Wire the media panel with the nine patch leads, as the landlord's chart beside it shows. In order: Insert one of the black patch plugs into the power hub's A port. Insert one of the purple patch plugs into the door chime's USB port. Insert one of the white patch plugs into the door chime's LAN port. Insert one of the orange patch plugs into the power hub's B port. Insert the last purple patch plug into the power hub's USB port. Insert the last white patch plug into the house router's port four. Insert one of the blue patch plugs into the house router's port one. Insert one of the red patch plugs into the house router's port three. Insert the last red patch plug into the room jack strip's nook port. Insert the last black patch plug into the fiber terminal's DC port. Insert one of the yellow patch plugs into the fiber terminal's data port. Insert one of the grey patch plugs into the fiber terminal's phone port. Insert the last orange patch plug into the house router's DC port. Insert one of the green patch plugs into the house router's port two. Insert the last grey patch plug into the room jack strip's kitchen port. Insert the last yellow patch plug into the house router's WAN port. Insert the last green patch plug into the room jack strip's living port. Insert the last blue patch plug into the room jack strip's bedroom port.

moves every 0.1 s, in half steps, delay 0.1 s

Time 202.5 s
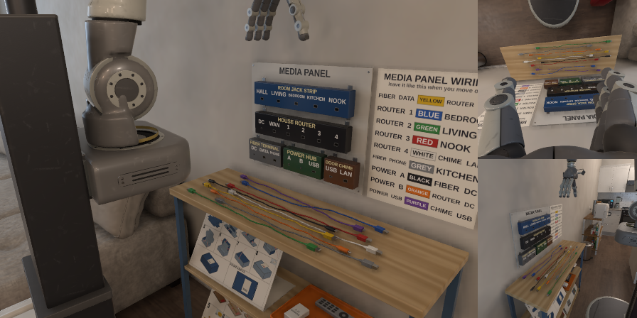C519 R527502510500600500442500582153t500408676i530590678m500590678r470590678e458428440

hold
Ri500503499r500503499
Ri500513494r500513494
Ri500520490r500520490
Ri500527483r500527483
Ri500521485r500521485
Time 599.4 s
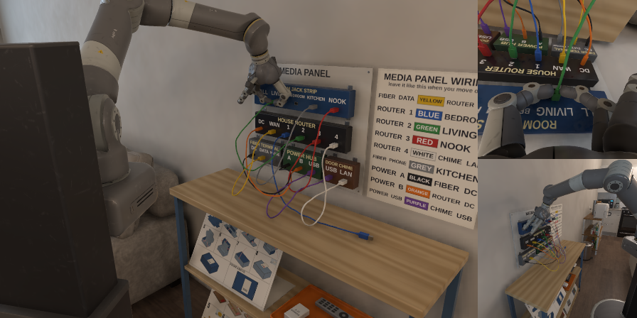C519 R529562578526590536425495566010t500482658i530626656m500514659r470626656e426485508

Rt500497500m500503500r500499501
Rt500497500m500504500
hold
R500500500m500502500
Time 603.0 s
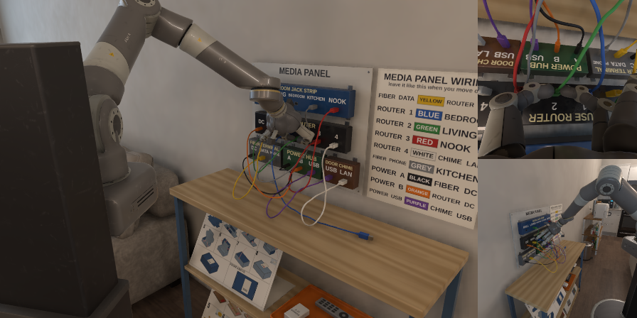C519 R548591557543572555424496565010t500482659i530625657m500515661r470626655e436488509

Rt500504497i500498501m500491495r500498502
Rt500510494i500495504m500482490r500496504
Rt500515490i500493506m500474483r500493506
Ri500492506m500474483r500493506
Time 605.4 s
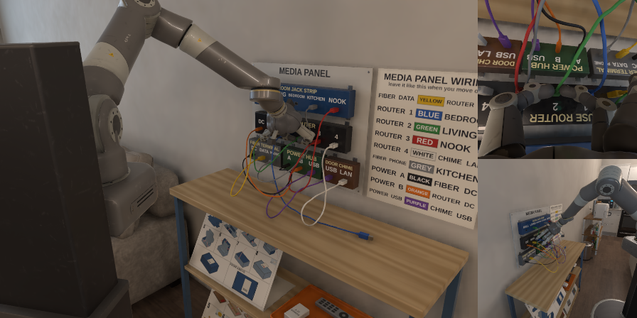C519 R548591557543572554424497565008t500483658i530625656m500514661r470626655e435488509

R512500515
R512500515
hold
hold
hold
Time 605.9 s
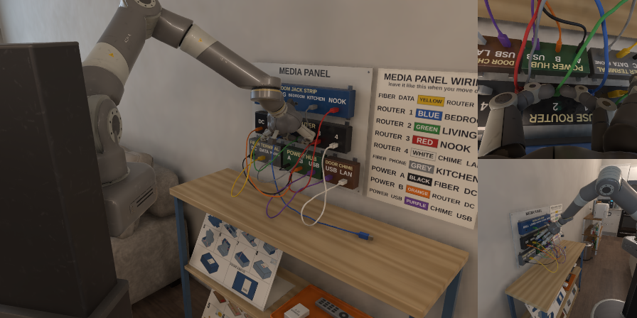C519 R549591557543572554424497565008t500483658i530626655m500514661r470626655e436489510

hold
R512500515
R513498512
R515498511
R515500511
R513502512
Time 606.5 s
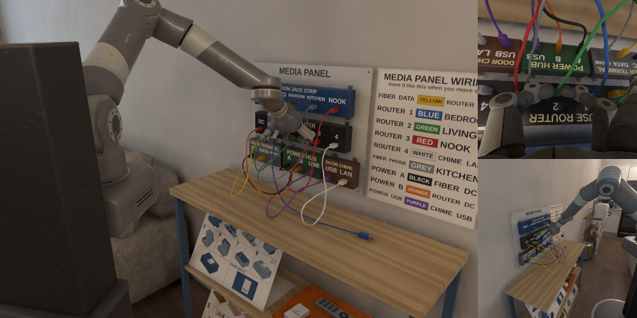C519 R549591557543572554424497565008t500483658i530626655m500514661r470626655e436488509

R514504514
R514502514
R514500514
hold
hold
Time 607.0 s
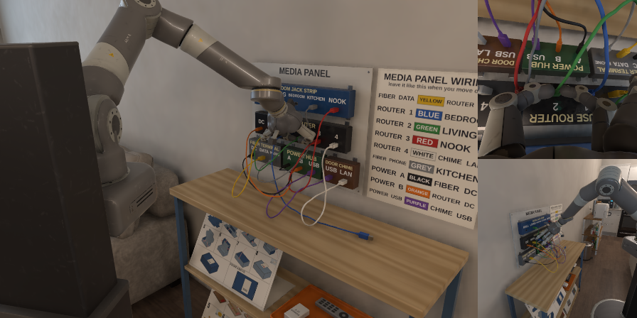C519 R549591557543572554424497565008t500483658i530626655m500514661r470626655e436489510

R507500506t500494500i500499502m500506498r500498502
R501500502t500493500m500508498r500498503
R500500500t500492500i500498502m500509498r500497503
R499498498m500505501r500497503
R496488495t500496501m500500501
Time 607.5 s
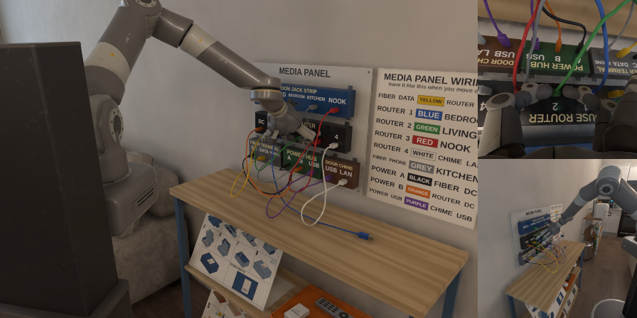C519 R548591558543572555424497565019t500478657i530624657m500521659r470626656e436488509

R493476492r500498502
R487470490
R482472488i500502498m500499500
R480476486t500501500
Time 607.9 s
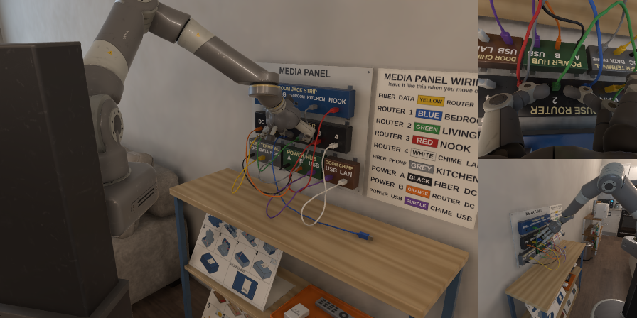C519 R547587556543572554424497565023t500475658i530623659m500521660r470623658e434485507

R478476483t500503500r500501499e477480485
R473468480499502503500
R467462476496502506500r500502499
R467458474494502507500
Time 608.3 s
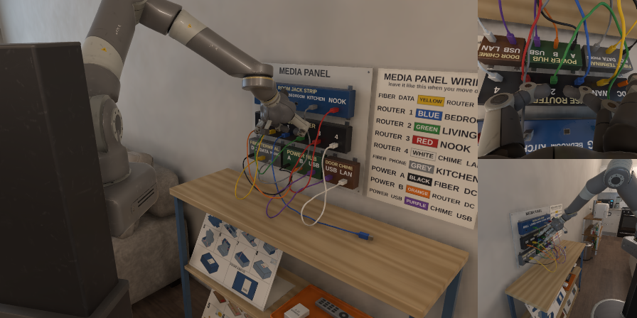C519 R542581552543572554424496565021t500477658i530624657m500520660r470623658e428479503

R467456474494504507500
R467456474492504507500
R467458476493502505500r500501499e466472468
R478472481495502504500
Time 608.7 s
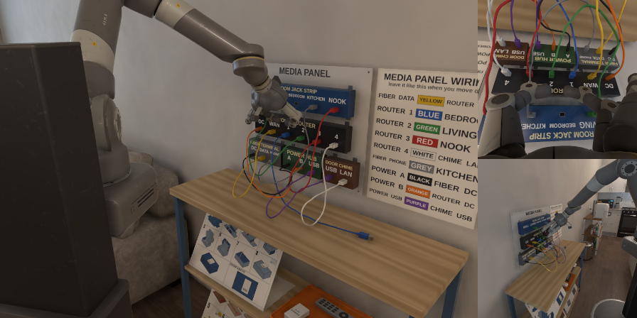C519 R534571546541576550426496567020t500477658i530625657m500520660r470624658e422470494

R487484490
R495492498
R497496499498500501500
hold
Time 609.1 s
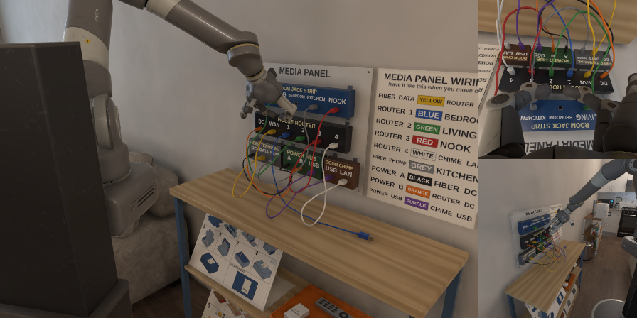C519 R530567544540578548426496568020t500477658i530625657m500520660r470623658e418467490

hold
hold
hold
hold
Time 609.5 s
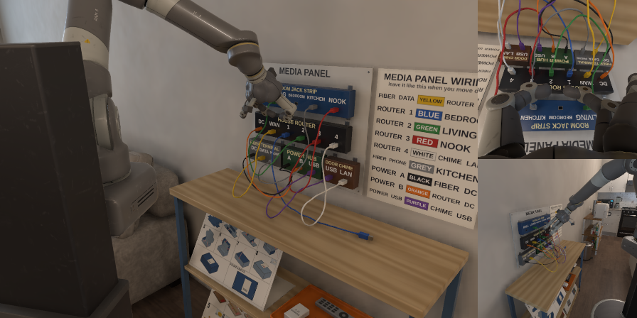C519 R530566544540579548426496568020t500477658i530625657m500520660r470623658e417467490

hold
R484486463494510507500
R467476425488520513500t500503498i500498502m500496498r500500499
R460486408490526513500t500502499i500500501m500498500r500501499e447492480
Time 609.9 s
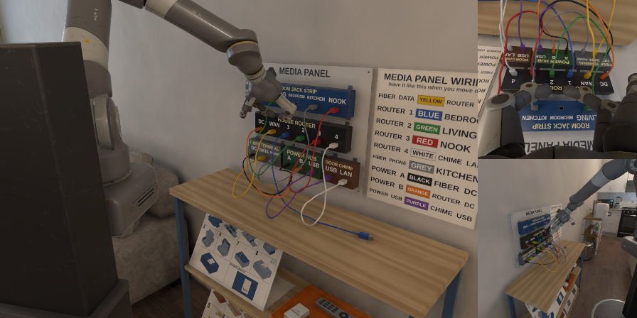C519 R529565541540580545429496570020t500477658i530625657m500520660r470623658e416466489

R468508407492532512500t500503498i500498502m500495498r500501499e448506494
R480522415493534509500t500499500i500500499m500501501r500504497e459514505
R491526420496534506500t500500501i500501499m500501501r500504496
R505522425496536506500i500505496r500503497
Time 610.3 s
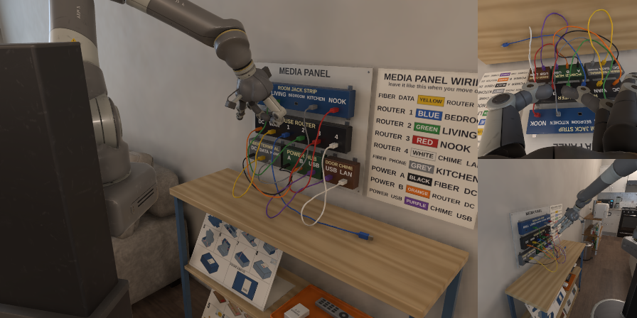C519 R523566521541586531446495584014t500480657i530621660m500517659r470622660e405465485

R522514434496536506500
R536508443496536506500i500502498
R542504447498534507500
R545500450498534507500
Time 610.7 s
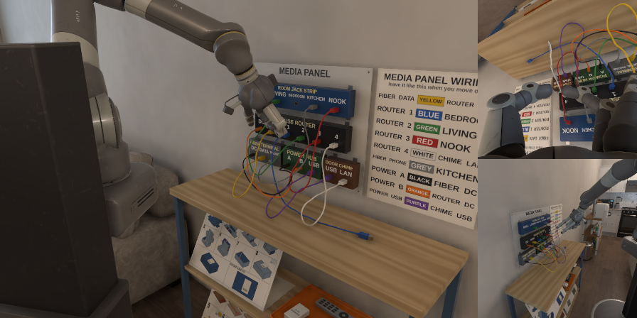C519 R527569505544588518471495596016t500479658i530625657m500518660r470625657e405470491

R547500450498534505500
R547500450500534504500
R547500450500534506500
R547500450500536506500
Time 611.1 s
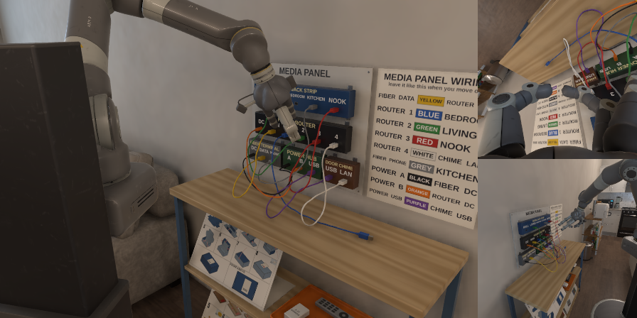C519 R537569494543590506497495600016t500479658i530624657m500518660r470625657e414475499

R548502452500536504500
R551510455500534504500
R553524460502532506500
R556548472501528504500
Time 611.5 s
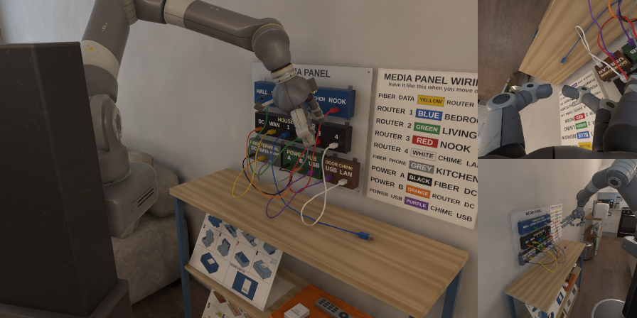C519 R548570483539592495524495597016t500479658i530624657m500518660r470625657e427481505

R556570489501522502500
R551584504501516502500
R545590511503512501500
R542592514502510499500
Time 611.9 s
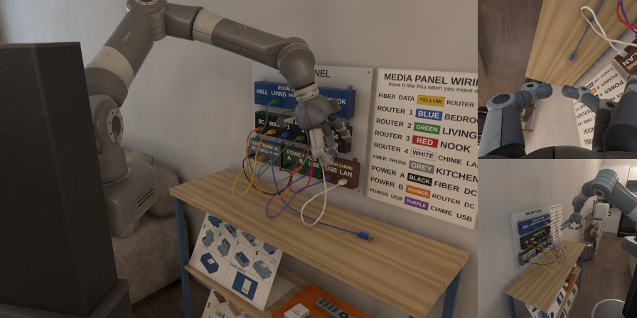C519 R560585480534593489542495591016t500479658i530624657m500518660r470625657e444492510

R541590516502508499500
R541590518502508499500
R543590518502508499500
R542590520502506499500
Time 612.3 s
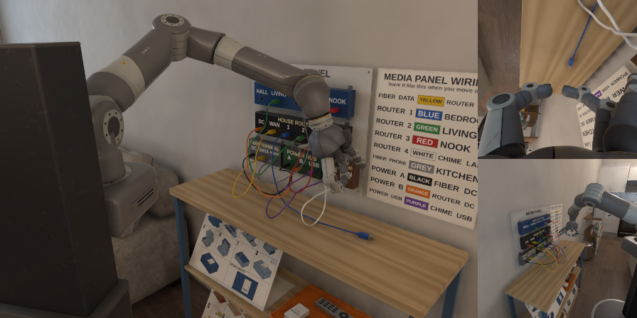C519 R569605483532594487549495587016t500479658i530624657m500518660r470625657e457505513

R542588525502506499500
R542586531
R542580535
R530556527
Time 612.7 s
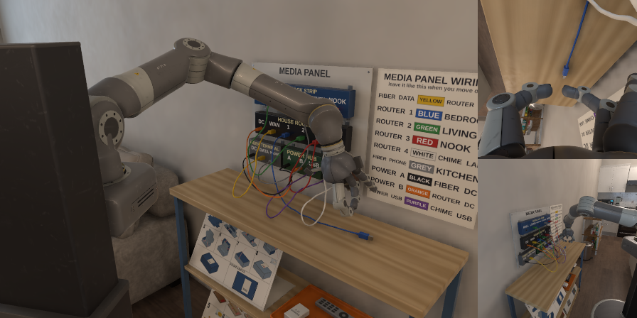C519 R579625488531594485554495584016t500479658i530624657m500518660r470625657e468521514

R515530518
R507512512
R503506507
hold
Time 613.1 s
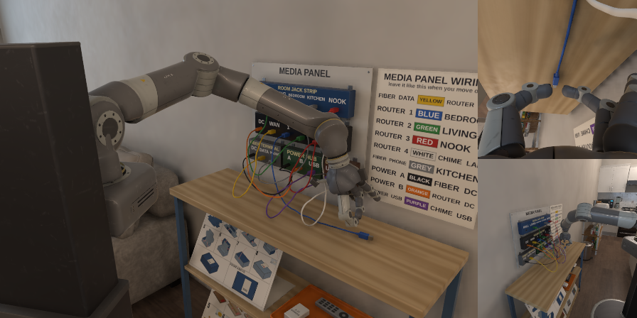C519 R583633492531594486553495584016t500479658i530624657m500518660r470625657e472528513

hold
R500498500
hold
hold
R503524497500502500500
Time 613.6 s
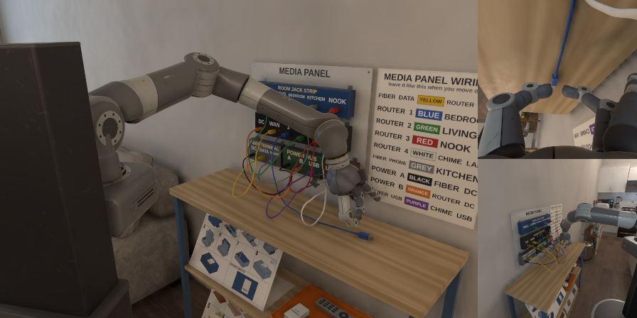C519 R583634492532594486553494585016t500479658i530624657m500518660r470625657e472528513

R508546493
R509546495500502500500
R505534496
R500520500
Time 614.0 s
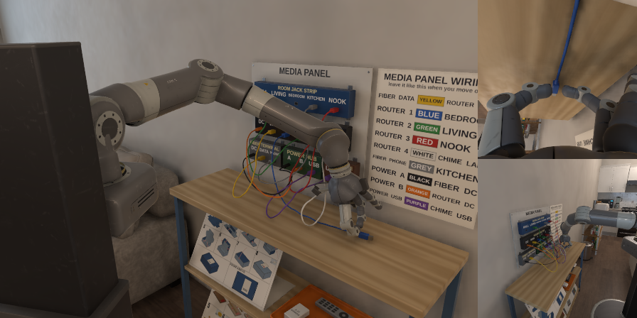C519 R585641491531594486554495584016t500479658i530624657m500518660r470625657e475533512

R498512501
R500506500
hold
hold
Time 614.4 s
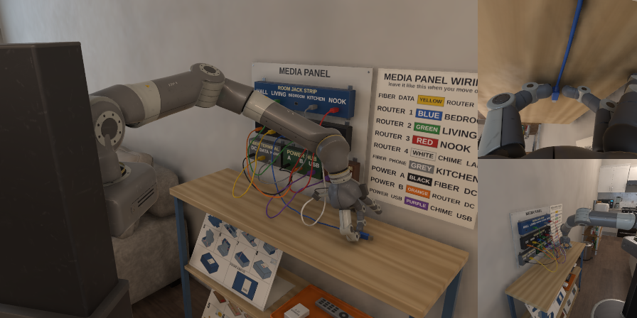C519 R585645491531594486554495584016t500479658i530624657m500518660r470625657e475536512

hold
Rt500505500m500495500
R500500500
Rt500505500m500495500
Rt500504500m500495500
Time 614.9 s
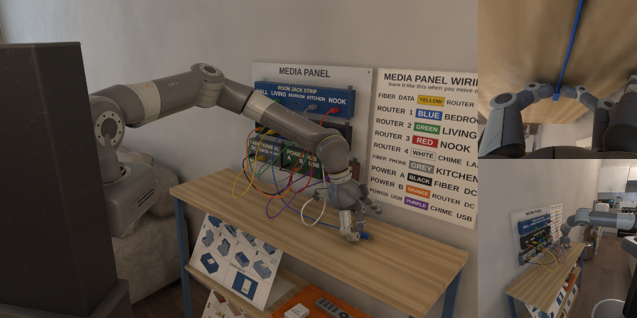C519 R585645491532594486554494584009t500483658i530624657m500515660r470625657e475536512

Rt500500499m500498499r500499501
Rt500502498i500495505m500494497r500494505
Rt500504497i500493506m500492495r500493506
Ri500493506r500492506
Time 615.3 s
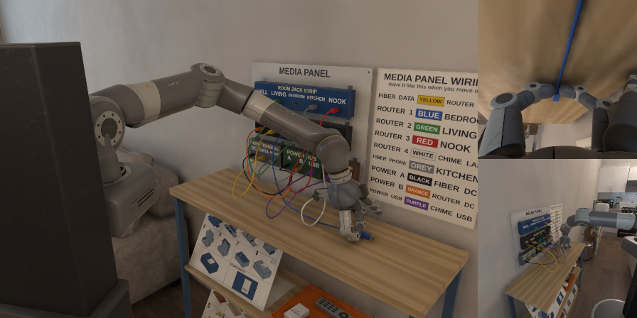C519 R585645491532594486554494584006t500484658i530622659m500513660r470621660e475536512

Rt500506496i500492506m500491495r500492506
Rt500507496i500492506m500490494r500492506
R493498492498504501500t500508496i500492506m500488494r500492505
R484492480498512501500t500509495i500492506m500487493r500492505
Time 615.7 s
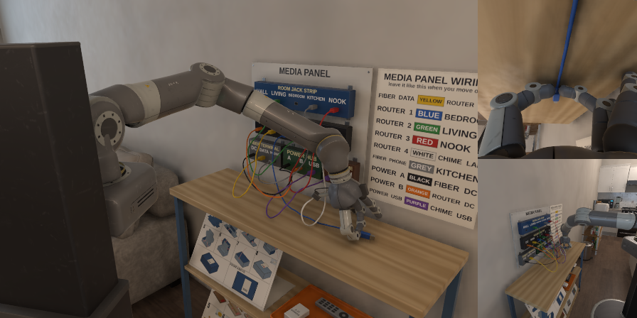C519 R585644491532594486555494583006t500484658i530618663m500513660r470612667e475535512

R477490473498518501500i500492506m500486492r500492505
R470494467498522501500t500509495i500492505m500485492r500492505
R467498465498524501500i500492505r500492504
R467500464498524501500i500492505r500494503
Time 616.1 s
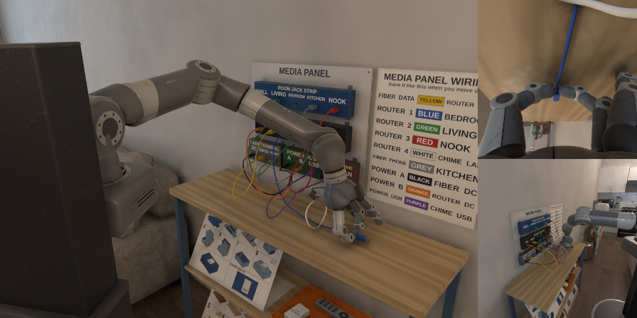C519 R579643485529594482566494575005t500484658i530610669m500512660r470602673e472533513

R469504465498522501500t500510494i500492505r500495502
R473512468498520501500
R481514477499514503500
R491510488i500493504r500498501
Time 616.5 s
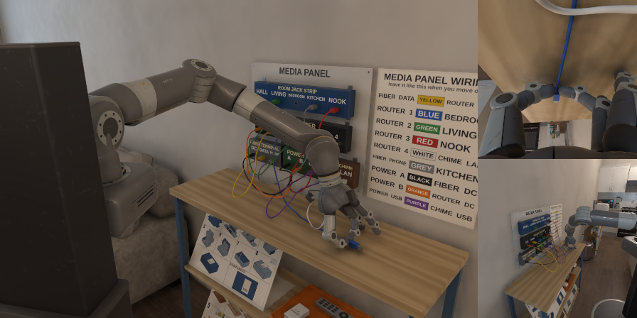C519 R573643478527594478577492563005t500484658i530610669m500512660r470596676e470533515

hold
hold
hold
hold
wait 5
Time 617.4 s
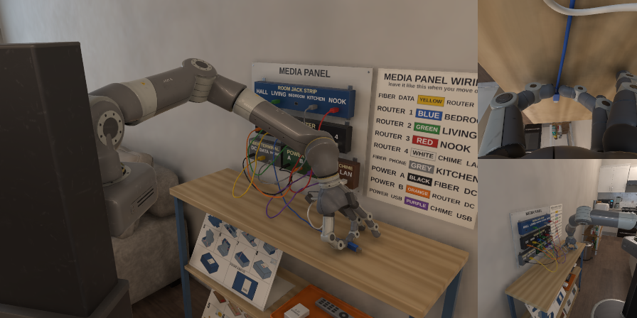C519 R572644477527594478578492562005t500484658i530611668m500512661r470594676e470532515

hold
Rt500505497i500496503m500492496
Rt500499500i500500501m500499500
R499506498t500498500m500501500
Rt500497500i500501499m500503500
Rt500496500i500499501m500504500
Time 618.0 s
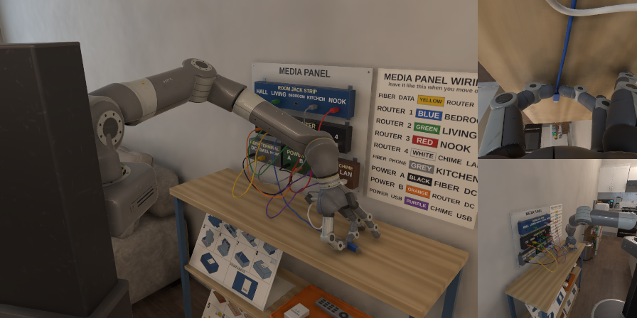C519 R572644477526594478578493562006t500483658i530614666m500512661r470594676e470533515

Rt500498500
Rm500502500
Ri500499500
Ri500499500
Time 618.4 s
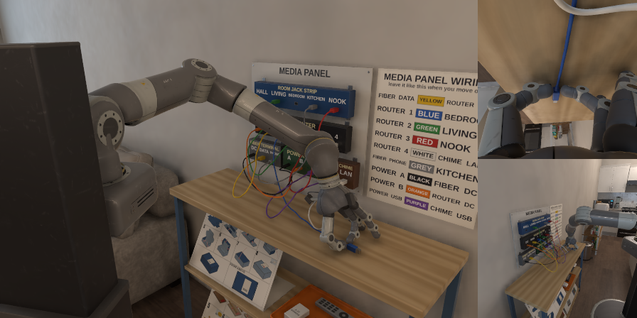C519 R572644477526594478578493562013t500480658i530615666m500516661r470594676e470533515

hold
R502494499i500495503
R502480499i500495503
R507470495498498501500i500496503
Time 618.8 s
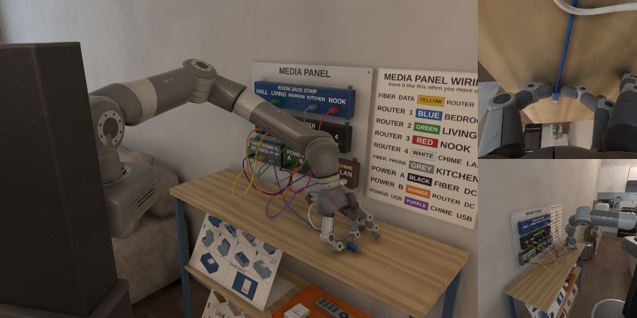C519 R572644477526594477578493562013t500480658i530614665m500516661r470594676e470533515

R512470487498494501500i500504498r500511494
R514480482498494501500i500509494r500519489
R512488487500496500500t500501500i500510492r500520488
R506494493500498500500i500508493m500500499r500518488
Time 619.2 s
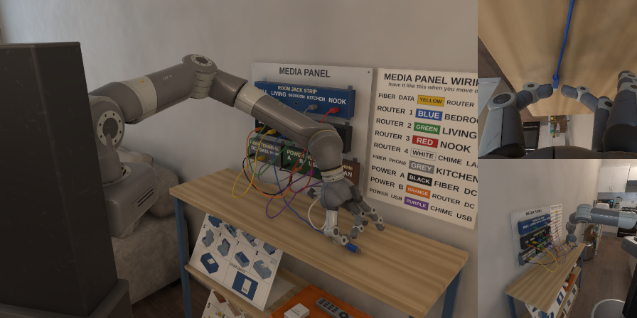C519 R574638474526594477576494565013t500480658i530616665m500516661r470604671e471529514

R501496497r500512491
Ri500503497r500508494
hold
R500500500500498500500i500501499
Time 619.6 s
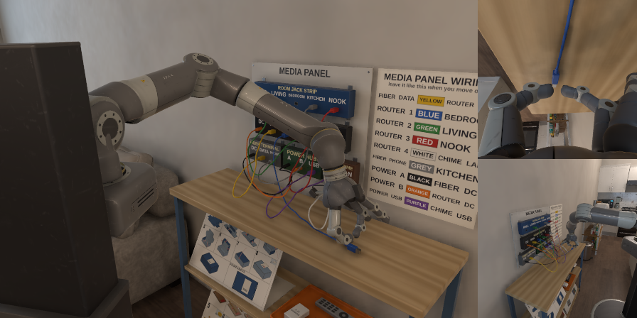C519 R575637473526594477575494565012t500481658i530623658m500516660r470623659e471529513

hold
R500500500500500500500
hold
Rr500500499
R498504501500502500500
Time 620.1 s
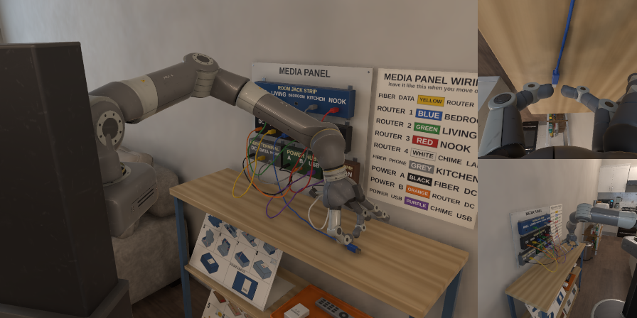C519 R575637473526594478575495566012t500481658i530624657m500516660r470624657e472529513

R496512500500504500500r500502498
R496516500500504500500
R497518499
R498518501
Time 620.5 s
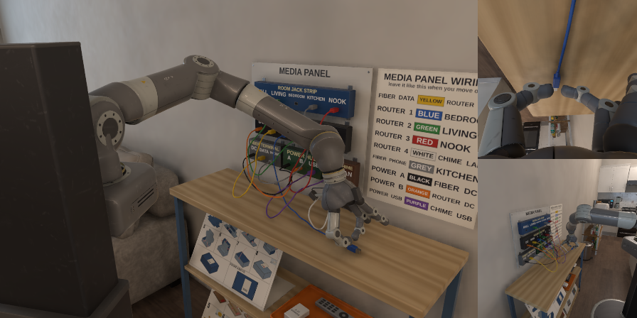C519 R575640473526594477577495564012t500481658i530624657m500516660r470622659e472530513

R498516501
R501510502
R505504502
R508498503
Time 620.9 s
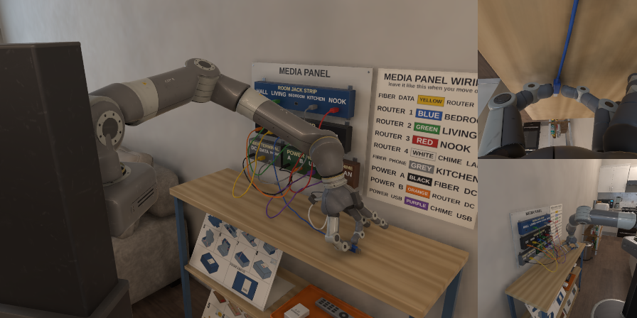C519 R575643474526594477577495564012t500481658i530624657m500516660r470623659e472532513

R508492503
R508490505
R510492509
R512494508
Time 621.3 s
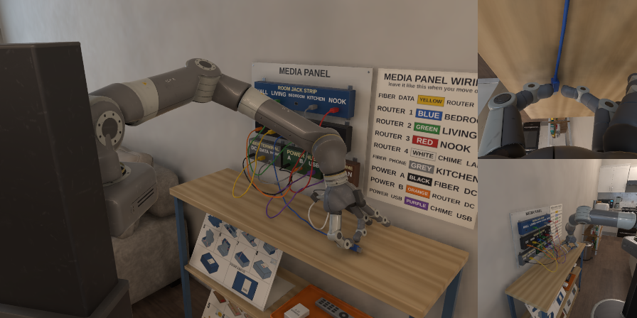C519 R576641475526594477577495564012t500481658i530624657m500516660r470623659e473532513

R512494508
R509496507
hold
hold
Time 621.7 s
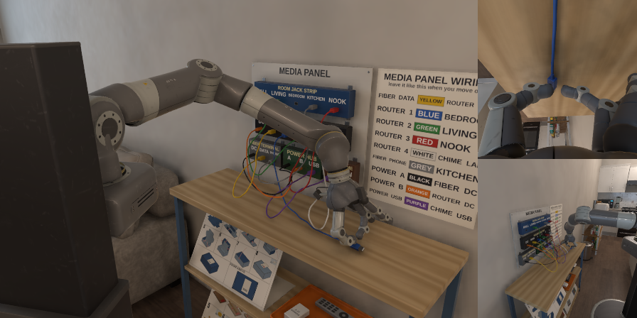C519 R579640477526594477577495564012t500481658i530624657m500516660r470623658e474533513

hold
hold
hold
hold
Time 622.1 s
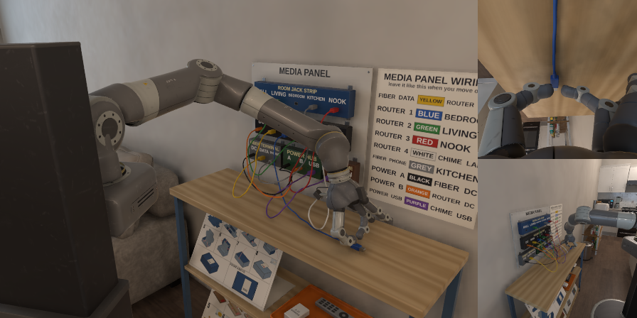C519 R579640476526594477577495564012t500481658i530624657m500516660r470623658e474533512

R490504506500492500500t500498499m500502500
R483510511500486500500
R485516510500488500500t500498500
R491518505500492500500t500499500
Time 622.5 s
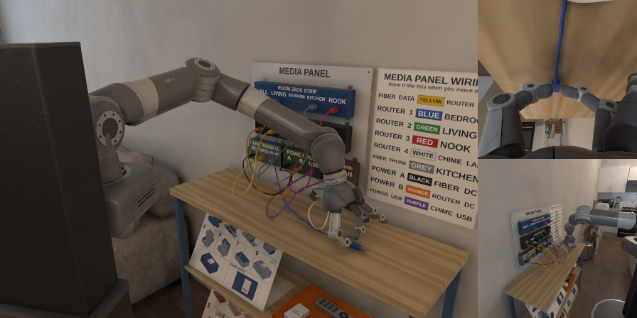C519 R576642478527594479572494569015t500480658i530624657m500518660r470623658e472532513

R496516501
R500512500
hold
R500504500
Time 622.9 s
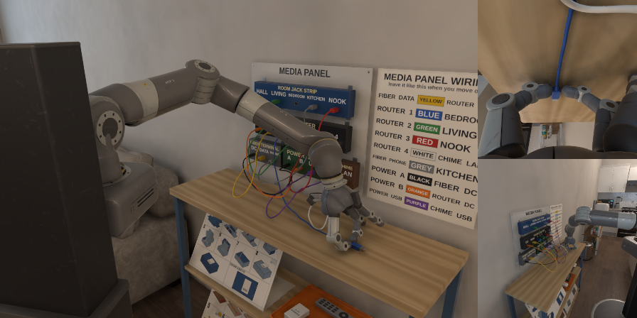C519 R576645478528594479571495571016t500479658i530624657m500518660r470623658e472533514

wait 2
Rt500504501m500496500r500502498
Rm500495500
Rt500504500m500495500
Rt500501499i500500501m500496498r500502498
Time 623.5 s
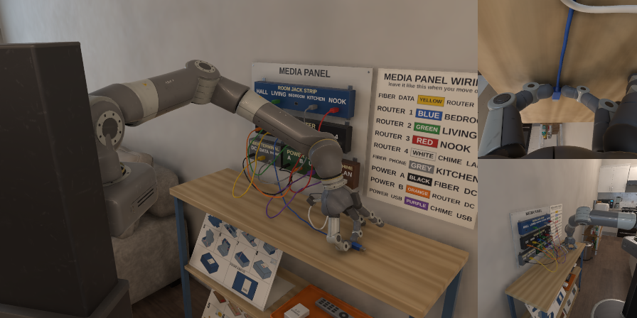C519 R576645478528594479571495571012t500481658i530624657m500516660r470623659e472533514

R500502500t500507496i500495504m500487492r500499501
Rt500512492i500493506m500479486r500495504
R500500500i500492506r500492506
R500492500t500514491i500492506m500478485r500491507
